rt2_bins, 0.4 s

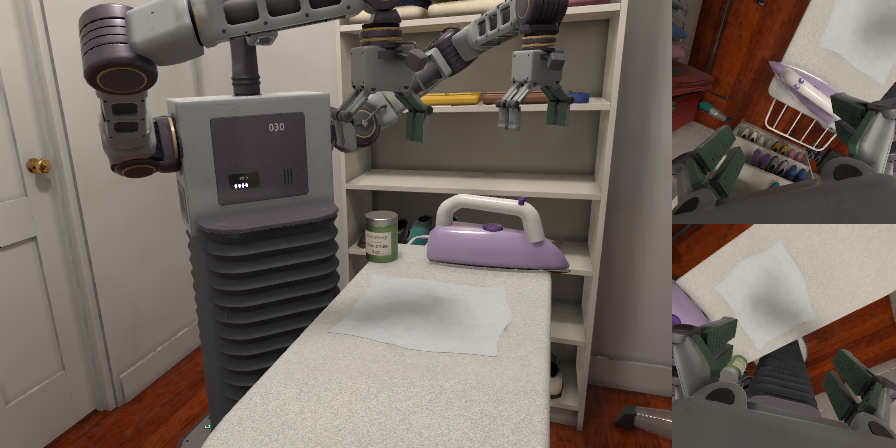R 498 100 1171, 0 0 -100, 0 -100 0, 112. L 412 487 1161, 0 0 -100, 0 -100 0, 112. Camera 1227 -286 1283, -89 37 -28, 39 92 -4

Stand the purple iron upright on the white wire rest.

0 128 128 128 128 128 128 0 127 124 123 126 132 142 39
